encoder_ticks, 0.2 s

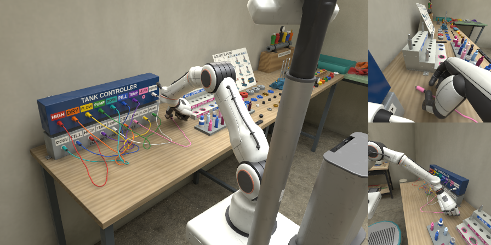R joints 12 43 82 -74 44 128, 815 -270 25, 51 -4 -86, -8 -100 0, 5, tips 24 48 154, 25 87 157, 9 61 105, -14 57 94, -31 56 85. Torso joints 474. Base. Camera -294 652 746, 66 -60 -46, -65 -76 6
2180,2540,2981,1209,2551,3504,5,24,48,154,25,87,157,9,61,105,-14,57,94,-31,56,85,474,0,0,2048

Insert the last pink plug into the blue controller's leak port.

2178,2580,2926,1223,2566,3483,5,24,48,154,25,86,157,9,62,105,-14,57,93,-30,56,85,474,0,0,2048
